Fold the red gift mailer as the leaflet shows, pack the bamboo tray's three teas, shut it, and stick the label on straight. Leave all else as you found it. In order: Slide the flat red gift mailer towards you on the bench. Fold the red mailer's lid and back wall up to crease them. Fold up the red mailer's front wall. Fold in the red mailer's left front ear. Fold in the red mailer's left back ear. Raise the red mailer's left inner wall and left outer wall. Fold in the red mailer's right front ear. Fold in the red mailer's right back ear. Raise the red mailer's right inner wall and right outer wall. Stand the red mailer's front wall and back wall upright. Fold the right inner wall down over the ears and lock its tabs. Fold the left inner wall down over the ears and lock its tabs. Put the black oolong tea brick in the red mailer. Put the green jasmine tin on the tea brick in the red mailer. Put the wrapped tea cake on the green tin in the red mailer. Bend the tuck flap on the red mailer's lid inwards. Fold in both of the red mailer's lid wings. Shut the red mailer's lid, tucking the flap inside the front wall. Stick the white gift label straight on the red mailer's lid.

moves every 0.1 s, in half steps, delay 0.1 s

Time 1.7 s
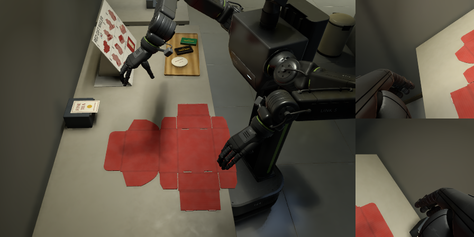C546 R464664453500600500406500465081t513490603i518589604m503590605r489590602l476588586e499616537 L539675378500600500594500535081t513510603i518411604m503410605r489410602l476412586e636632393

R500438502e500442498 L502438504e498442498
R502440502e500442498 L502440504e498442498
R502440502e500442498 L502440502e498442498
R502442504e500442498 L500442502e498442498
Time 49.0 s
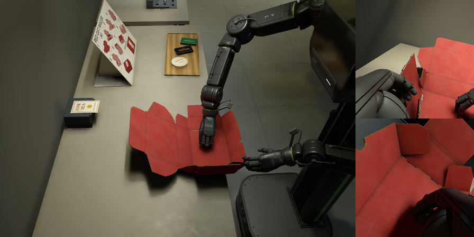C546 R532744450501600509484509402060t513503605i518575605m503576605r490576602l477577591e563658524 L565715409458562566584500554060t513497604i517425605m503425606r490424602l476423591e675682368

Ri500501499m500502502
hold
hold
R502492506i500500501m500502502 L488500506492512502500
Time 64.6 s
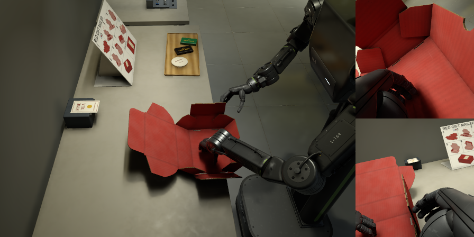C546 R553716468465565432411500546060t513503604i518576605m504576605r490576602l476577591e638682546 L532744430501600491525491404061t513497604i518424605m503424605r490424602l476423591e582674359

R505536396518498490500e473564403
R505542406516498490500i500499501e480554409
R502534434512498494500e486536434
R501518468m499499500e493516468
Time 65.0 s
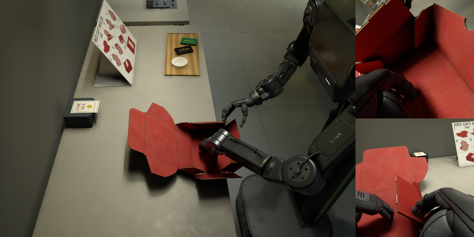C546 R554721453468573439411500546060t513503604i518576606m504577605r490576602l476577591e634692531 L532744430501600491525491404061t513497604i518424605m503424605r490424602l476423591e582674359

R499490520496500502500i500500499m499498500e503486526
R498466568486500506500
R507460606478500509500m499497500 Lm500504502
R521462623476500511500i499500500 Lm500505503
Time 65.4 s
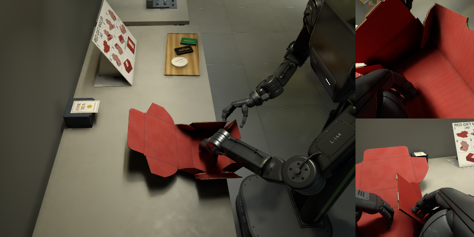C546 R554720456468571438411499546060t513503604i518576605m503576605r490576602l476577591e634692531 L532744430501600491525491404061t513497604i518424605m503423605r490424602l476423591e582674359

R547472621478500511500m500499500
R567478604480498511500m501501500e586394590
R558486568
R537492537
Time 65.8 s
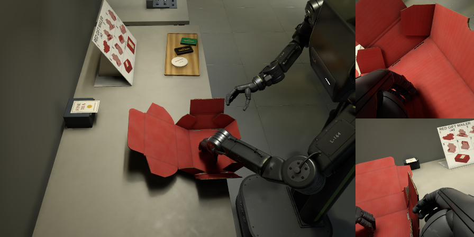C546 R560716473464563431411500546059t513503604i517576605m503575605r490576602l476577591e644678548 L532744430501600491525491404060t513497604i518424605m503424605r490424602l476423591e582674359

hold
hold
hold
Lm501504502
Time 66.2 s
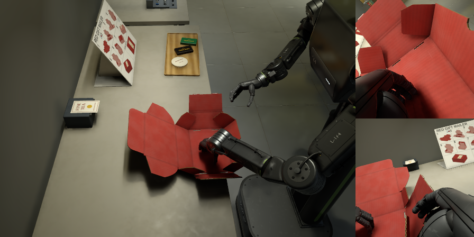C546 R564715477464560429411500545060t513503604i517576605m504576605r490576602l476577591e649672552 L532744430501600491525491404061t513497604i518424605m503424605r490424602l476423591e582674359

R498500496502500500500t500503500i500496500m500497500r500498500l500496501
R498502484512494508500t500505500i500497500m500499500r500495500
R495506470524486513500t501520499i500490500m500495500
R495508458537480521500t499502500i500498500
R495510452541478523500t500514499i500491500m500494500
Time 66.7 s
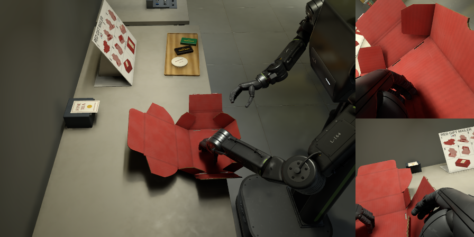C546 R564715476464562431410495543049t513510605i517571605m504574605r490572602l476573592e649673551 L532744430501600491525491404061t513497604i518424605m504424605r490424602l476423591e582674359

R495510450543476523500t499493500i500502500m500499500
R495510450543476523500
R495510452543476523500
R495512452543476523500e469528479
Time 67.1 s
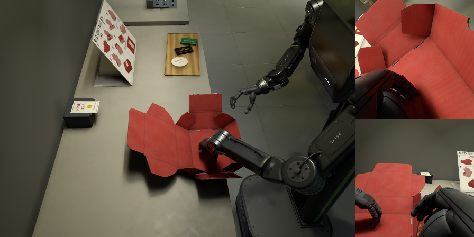C546 R563717468463573443407473526046t512511604i517569605m504570605r490571602l476573592e645678547 L532744430501600491525491404061t513497604i518424605m504424605r490424602l476423591e582674359

R495518458543476523500e469524481
R493528466543474523500e472522485 Lm500505502
R493536472541474523500e476518485
R491540476541476523500e478518485
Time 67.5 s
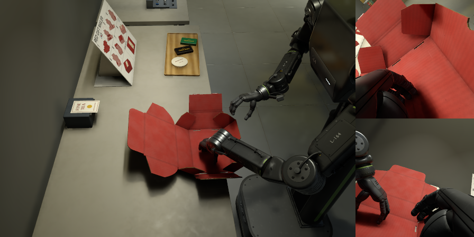C546 R562721462460580456410458505049t512509604i517570605m504570605r490571602l476573592e641683544 L532744430501600491525491404061t513497604i518424605m503424605r490424602l476423591e582674359

R491540478541476523500
R491540478543476525500
R491542478543476523500
R491542478541476523500
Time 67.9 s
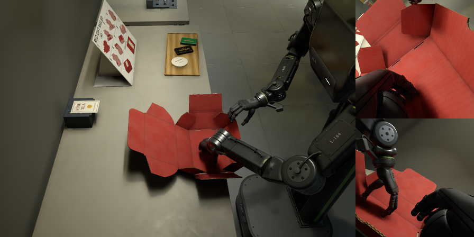C546 R561727460454583469417447483049t512509604i517570605m504570605r490571602l476573592e638686541 L532744430501600491525491404061t513497604i518424605m503424605r490424602l476423591e582674359

R484546484528482515500
R474546489518490508500
R464526493512496494500
R460498493510500484500
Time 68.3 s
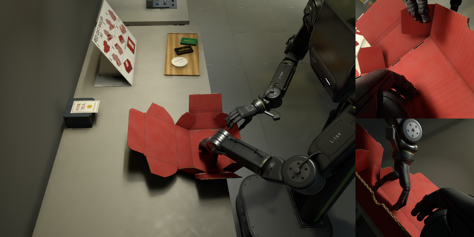C546 R558734458449583478423445467049t512509604i517570605m504570605r490571602l476573592e634688538 L532744430501600491525491404061t513497604i518424605m503424605r490424602l476423591e582674359

R460482495509500476500
R462478493509500476500
R462480493511500476500
R462484493511498476500
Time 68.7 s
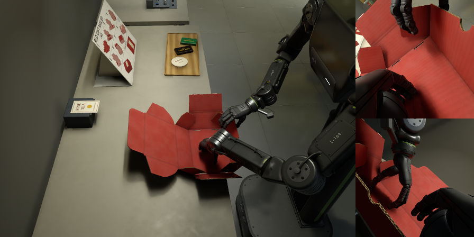C546 R552733457459589482418455465050t512507604i517570605m504570605r490571602l476573592e626689538 L532744430501600491525491404061t513497604i518424605m503424605r490424602l476423591e582674359

R462488493511498476500
R462494495509498476500
R470516495511500472500 Li500500501
R478540495515500468500 Lm500505503
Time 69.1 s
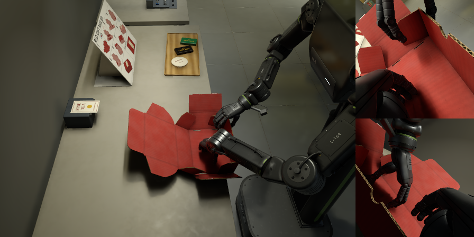C546 R546731456471595487413469462052t513505604i517570605m504570605r490571602l476573592e615688537 L532744430501600491525491404061t513497604i518424605m503424605r490424602l476423591e582674359

R486560494517500462500t499504500
R490568494517500462500t499505500e443502470
R494560496515500466500t499505500
R496548498511500474500t499505500
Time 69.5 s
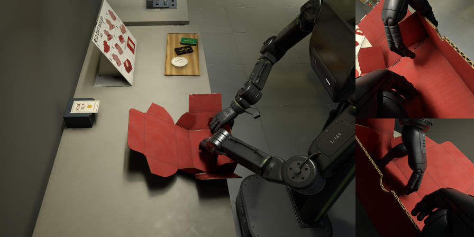C546 R545740456490599496409489461051t513506604i517570605m504570605r490571602l476573592e606688534 L532744430501600491525491404061t513497604i517425606m503424606r490424602l476423591e582674359

R498538498509500478500t500504500 Lm501505502
R498536498508500482500 L506514492i500500499
R500526498506500486500 L504482496
L502446498494498496500t500496500m501505500r500503500l501503501
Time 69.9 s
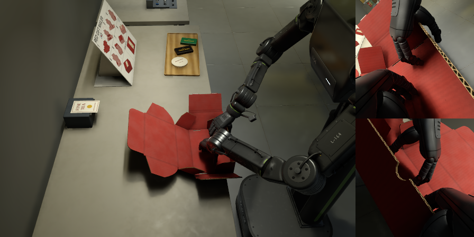C546 R545745456501600500408501460048t513510604i517570605m503571605r490571602l476573592e601688531 L533744430501600491525491404061t513497604i517425605m503423606r490424602l476423591e582674359

Rt500501501 L494410496498504502500t500491500i500506500m500509499r500508500l501508501
Ri501500501m500499501 L486388488504510508500t500487500i500511500m499507498r500512500l500512500e487452456
Rt500500501 L473390467508516512500t500489500i500513500m500506499r500512500l500510500
Rt500501500 L459404447510520514500t500496500i500505500m500505500r500505500l500502499
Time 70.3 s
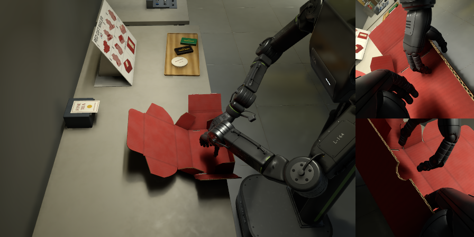C546 R545745456502600500408502460050t512509605i517571605m503571605r490571602l476573592e601688530 L532731429499600490523491403042t513487604i517433605m503433605r490433602l477434592e581670355

Ri502499501 L448432421512520514500t500497500i500504500m500505500r500503500l500502500
Rt500504499i501497500r500495500l500496500 L443458401512520514500t500497500m500501500
Rt501510499i501494500m500498500l500494500 L441478390512520514500t501482496i500510499m500504499
Rt501511499i500493500m500497500 L443490391512518514500t500498500i500501500m500501500r500501500
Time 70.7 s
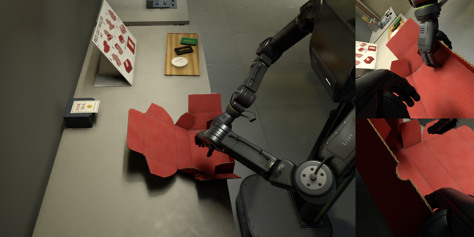C546 R545745456502600500408501460048t513510604i517571605m503571605r490569602l477571592e601688530 L524720417491600497513498401032t513482604i517438605m503438605r490438602l477436592e582663347

Rt500505500i501495500m500498500r500498500 L458512419508514512500t500503500
Rt500501500i501496500m500499500 L475534453
Rt500499500i501497500 L489552480
Rt500498501i501498501m500500501 L496560496t500499500i500502500m500503500r500503500l500503500
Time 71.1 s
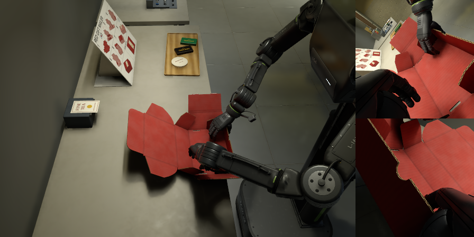C546 R545745456501600500408501460045t513513604i517571605m503571604r490566602l476567592e601688530 L518722405485599503505504400030t513481604i517439605m503439605r490438602l477437592e584662344

Rt500498501 L498554502t500496500i500504500m500505500r500505500l500505500
Rt500498501i501499501 L500542506m500505500r500505500l500505500
Rt500499500 L500526504i500503500
Ri501499500 L498514502t500492498i500504499m500502499
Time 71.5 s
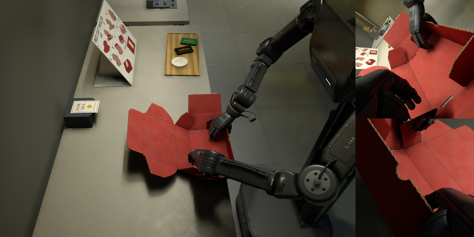C546 R545745456502600500408501460050t513509605i517571605m503571605r490566602l476567592e601688530 L518729405485599503505504400023t513479604i517442605m503443605r490443602l477441592e585666347

Rt500503499i501498500 Lt500500501i500501500m500501500
Rt500505499i501497500m500499500 Lt500496500i500503500m500502500
Rt500504500 Lt501486496i500508498m500505499
Rt500501501i501498501m500500501 Lt500502500i500499500m500499500
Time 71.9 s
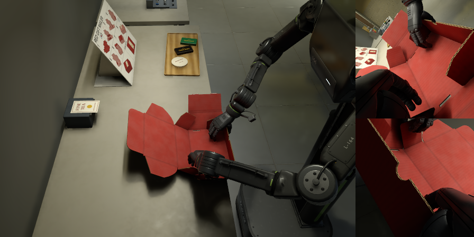C546 R545745456502600500408502460048t513510604i517571605m503570604r490566602l476567592e601688530 L518731405485599502505503400016t513474604i517446605m503446605r490444602l477442592e585667347

Rt500499501i501499501
Rt500499500
L498508502
Rm500500501 L498516506t500500501m500501501r500502500l500502500
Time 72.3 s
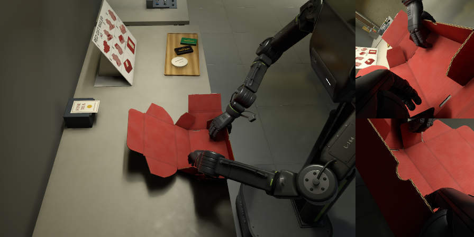C546 R545745456502600500408502460050t513508604i517571605m503571605r490566602l476567592e601688530 L518731405485599502505503400019t513476604i517444605m503445605r490444602l477442592e585667347

Rt499500500 L500516510t500496500i500503500m500504500r500505500l500505500
Ri501500500 L500510512t500496500m500505500r500505500l500505500
L500504512t500495500i500503501m500506500r500505500l500505500
L500500514t500496500i500503500m500505500r500505500l500505500
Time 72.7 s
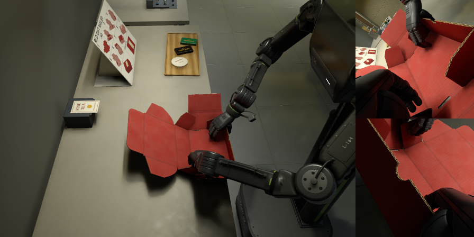C546 R545745456502600500408502460051t512507604i517571605m503571605r490566602l476567592e601688530 L518733407485599503505503400014t513474604i517447605m503449605r490449602l477447592e584668348

Rm500501501 L498500514t500496500i500504500m500505500r500505500l500505500
L498498516t500496500i500506500m500506500r500505500l500506500
L500498516t500496500m500505500r500505500l500505500
L500498516t500495500i500505500m500504500r500504500
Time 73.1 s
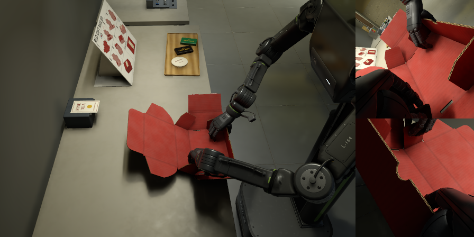C546 R545745456502600500408502460051t512507604i517571605m503571604r490566602l476567592e601688530 L518733408485599502505503400005t513470605i517451605m503454606r490454602l476453592e584668349

L508502514500500512500t500500499i500506500m500501500e508498490
L516508512499500526500t501486494i500507497m500504497r500503499l501504500
L524512507497500538500t504470485i499514493m501509495r501505498
L530514503497500546500t506460473i498519487m501512492r501507497
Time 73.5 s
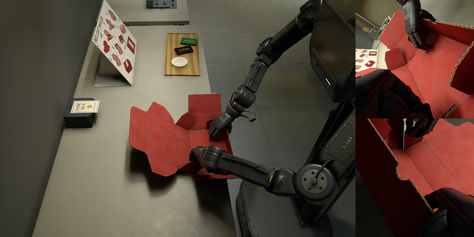C546 R545745456502600500408502460051t512507604i517571605m503571604r490566602l476567592e601688530 L519733411477597502505503400000t513468604i518457605m503457605r489457603l476457592e585668348

L530516503497500548500m501512493l502504498
L530518501499500550500t506461474
L528520501499500550500t506462474i498519489r502507496
L528520501499500550500r502508496
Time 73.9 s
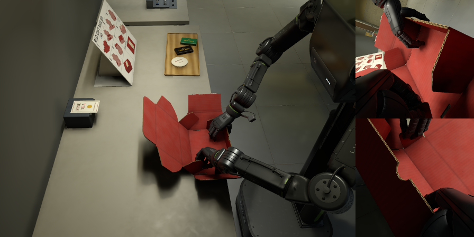C546 R545745456502600500408502460051t512507604i517571605m503571604r490566602l476567592e601688530 L523735411456590500504502400000t513466604i518457604m504457605r489457603l476457592e593669343

L526522503499500550500r501507496
L524524503499500548500
L520524505495494542500
L516522506489488532500
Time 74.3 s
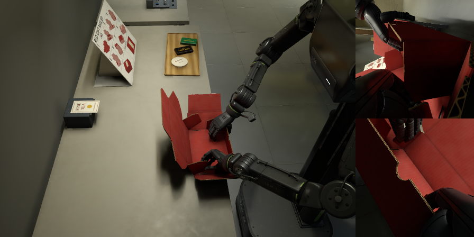C546 R545745456502600500408502460051t512507604i517571605m503571604r490566602l476567592e601688530 L526738412431573500503502400000t513466604i517457604m504457605r489457602l476457592e603676342

L510524506485482524500
R500520502504500494500 L508528504482478516500
R506504504502502500500t501500500i501500501r500501500l500502500 L506528502484480510500
R510480504498504506500t500499500i501501501m500502501r500505500l501503500
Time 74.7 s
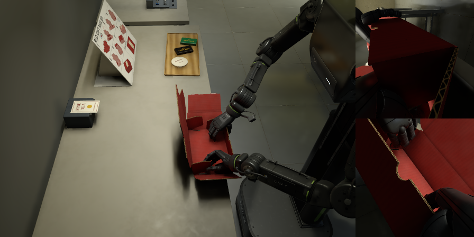C546 R545745456502600500408502460051t512507604i517571605m503571604r490566602l476567592e601688530 L528741413422562489510496401000t513466603i517457604m504457605r489458602l477458592e616686349

R508442508494506512500t500498500i501502500r500508500l501507500
R502400512492506518500i500502500m500501500l501504500 Lr502505498l501501500
R502378516491498520500m500501500
R507372520491490522500t500503500i500498500m500498500r500498500e502462562
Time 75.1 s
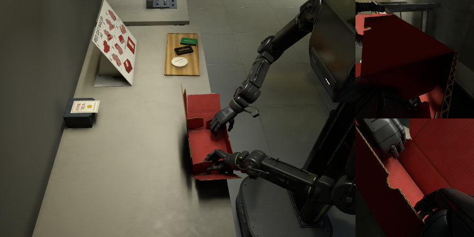C546 R546736457495600498407494462055t512505604i518573605m503573605r490573602l477573592e604687533 L528741413423561484514492401000t513466603i517456604m504457605r489458601l477459592e620690354

R509386538492488518500t500506500i500495500m500495500r500495500l499496500
R508402562t500506500i500495500
R506416580t500505500i500495500m500495500r500495500
R504424590t501508500i500496500m500498500l500498499 L500514496500498504500
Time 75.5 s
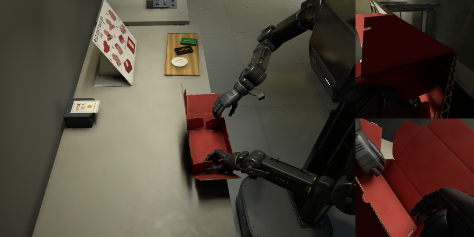C546 R546718463486599493410485458046t512511604i518569605m504569605r490569602l477569592e604681543 L528741413423562484514492401000t513466603i517456604m504457605r490458602l477459592e620690354

R496442590492490506500t500500501i500499500r500499500l500501500
R488462588484480514500t500507499i500495499m500497499r500499500l500499500
R480478587477472523500t500498500i500499500m500499500
R478486587475468527500
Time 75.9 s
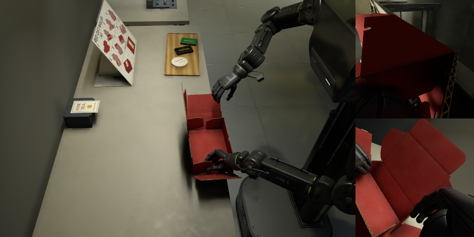C546 R546710477482598488414478454036t513516604i518564605m504566605r490567602l477568592e608667558 L528741413423562484514492401000t513466603i517456604m504457605r490458602l477459592e620690354

R476488585473466529500
R476490585473464529500
R476490583471464527500
R478492583471464527500
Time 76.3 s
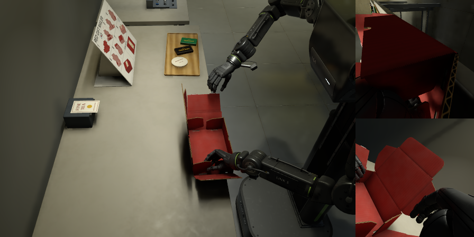C546 R542708489472592472426461445040t513513605i518565605m504566605r490566602l477568592e615650568 L528741413423562484514492401000t513466603i517456604m504457605r490458602l477459592e620690354

R480508571471464527500
R481528555471464529500
R483552536471466529500
R487570522473466529500
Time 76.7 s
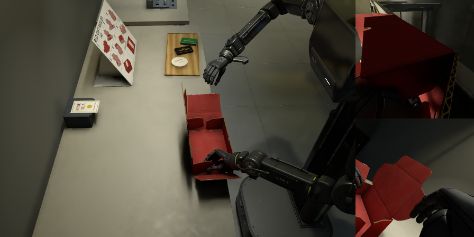C546 R537709501466580450447440440040t513513605i518565605m504566605r490566602l477568592e617648569 L528741413423562484514492401000t513466603i517456604m504457605r490458602l477459592e620690354

R488580512473466529500
R488584506473466527500
R492566502479474521500
R496540498
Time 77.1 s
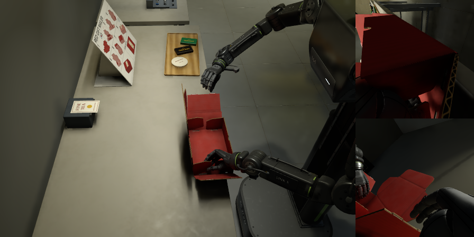C546 R535719503465567434467426442040t513513605i518565605m504566605r490566602l477568592e613664561 L528741413423562484514492401000t513466603i517456604m504457605r490458602l477459592e620690354

R500518496496492504500
hold
hold
hold
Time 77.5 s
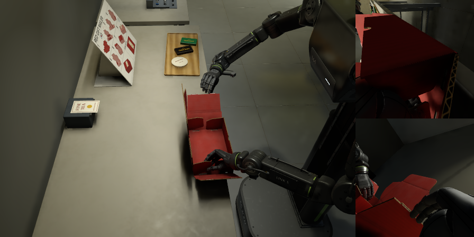C546 R535724503467561428474421444040t513513605i518565605m504566605r490566602l477568592e610671555 L528741413423562484515492401000t513466603i517456604m504457605r490458602l477459592e620690354

R499524478t500502500i500498500m500498500r500498500l500499500
R499540456t500505500i500495500m500495500r500495500l500496500
R500524432m500495500r500495500
R500488422t500502500i500499500m500498500r500496500l500496500
R502460416500498500500t500510498i500495499m500497499
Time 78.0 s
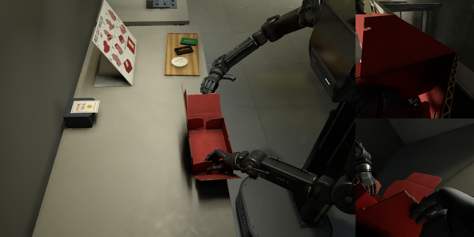C546 R535728498467561428474421444032t513516605i518561605m504562605r490562602l476564592e609674552 L528741413423562484515492401000t513466603i517456604m504457605r490458602l477459592e620690354

R504454412498496502500t502522494i500488497m500494498
R504474408496488502500t503529490i499484496m500492498
R501498404494478504500t499493502i500504501m500501501
R500516410494470506500
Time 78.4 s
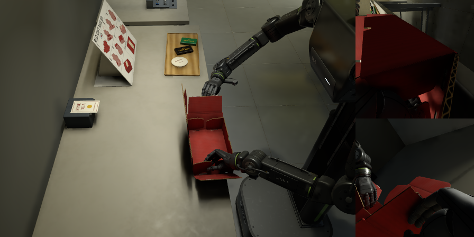C546 R535723485469561427476421444004t514536600i517550603m504556604r490560602l476562592e609674552 L528741413423562484515492401000t513466603i517456604m504457605r490458602l477459592e620690354

R496522422498466508500m500506502
R496522440506464508500m500502501
R495522454516466506500i500503501
R497522466526470505500m500499500
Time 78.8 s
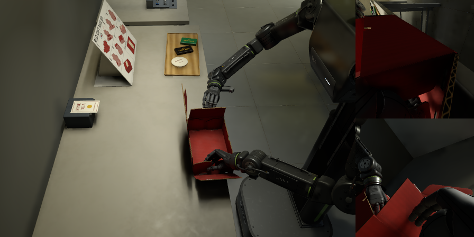C546 R535725472479558422489419443027t512520605i517559605m504560606r490560602l476562592e601679544 L528741413423562484515492401000t513466603i517456604m504457605r490459602l477459592e620690354

R497522476534474503500
R496522486538478503500 L500514490500498500500
R496522492538482501500i501501500 L500516488500498496500
R498526490542488501500 L500516486500498494500
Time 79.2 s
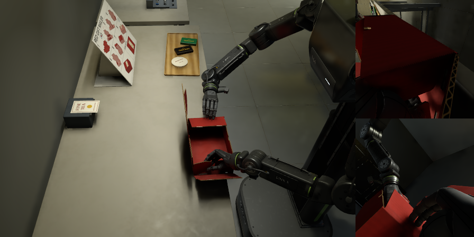C546 R535729468489569429500428430029t512519605i517561606m503560606r490560602l476562592e593676542 L528741413423562484515492401000t513466603i517456604m504457605r490459602l477459592e620690354

R500530488546496499500t500498500i501501500m500501500r500502500l500502500 L500516486502498494500
R500538482550500499500t500497500i501502500m500501500 L498516486
R499544480552504499500i500501500 L498514488500498498500
R500544482552504501500r500501500
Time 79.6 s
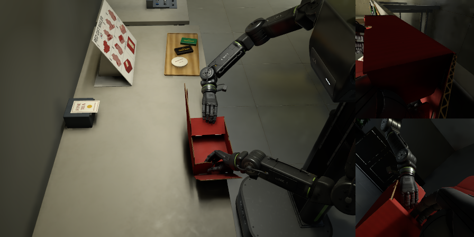C546 R535733467493584446504446416033t512518605i518564606m503564605r490562602l476564592e588672543 L528742412426565484514492401000t513466603i517457604m504457605r490458602l478459592e619689353

R498542488548506501500i500498500
R498538492542504501500t501500500i500497500m500497500
R498532494536504501500t501507499i500496499m500498499l501498500
R498522496t502519496i499491498m500495499r500497499l501496500
